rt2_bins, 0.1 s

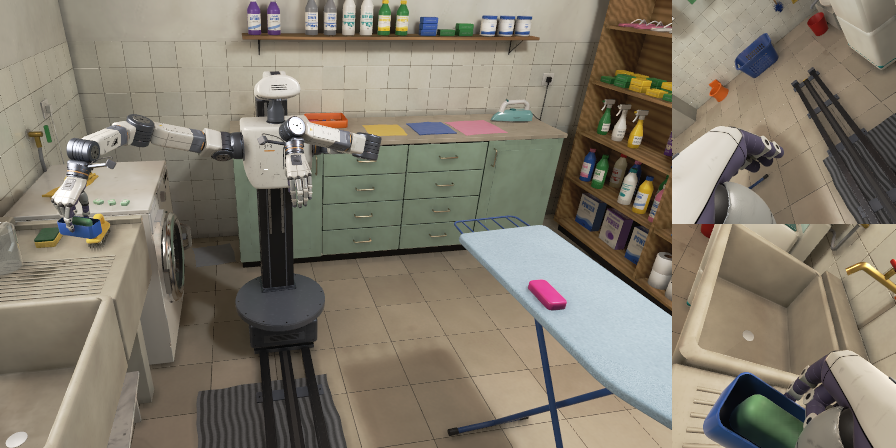R 591 -671 1043, -1 0 -100, 90 -44 -1, 32, tips 14 13 125, 15 76 125, 6 45 63, -10 43 56, -22 42 51. L 589 -15 1078, 0 0 -100, -100 0 0, 96, tips 15 12 123, 21 -106 124, 4 -106 125, -13 -107 122, -28 -104 102. Base. Camera 2038 -240 1731, -86 22 -46, 24 97 2

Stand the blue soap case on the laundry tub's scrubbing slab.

0 125 124 120 128 128 128 211 128 128 128 128 128 128 128 128 128 128 128 128 128 128 128 128 128 128 128 128 128 0 128 128 128 128 128 128 128 128 128 128 128 128 128 128 128 128 128 128
